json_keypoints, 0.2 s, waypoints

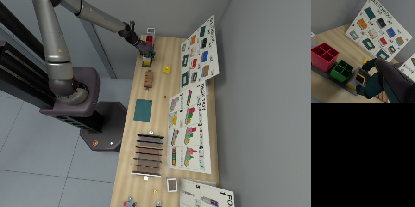R 425 345 86, 0 0 -100, 100 -10 0, 44, tips 15 19 124, 23 78 126, 6 78 125, -10 43 56, -22 42 51. Base. Camera 481 -316 881, 1 36 -93, 100 1 1
{"arm": {"points": [424.6, 344.3, 206.1, 393.3, 348.0, 86.0, 457.0, 341.6, 86.3], "thumb": [15.1, 19.0, 124.2], "index": [23.4, 78.0, 125.6], "middle": [6.3, 78.1, 125.4], "ring": [-10.2, 43.3, 56.0], "little": [-21.8, 41.7, 51.2]}, "base": [0.0, 0.0, 0.000]}

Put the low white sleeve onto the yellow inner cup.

{"arm": {"points": [422.2, 343.0, 194.4, 399.5, 346.4, 74.1, 448.1, 341.2, 74.7], "thumb": [16.2, 37.7, 120.3], "index": [22.8, 68.7, 124.3], "middle": [5.8, 69.9, 123.4], "ring": [-10.2, 43.0, 55.8], "little": [-21.2, 41.4, 51.1]}, "base": [-0.1, 0.1, 0.000]}
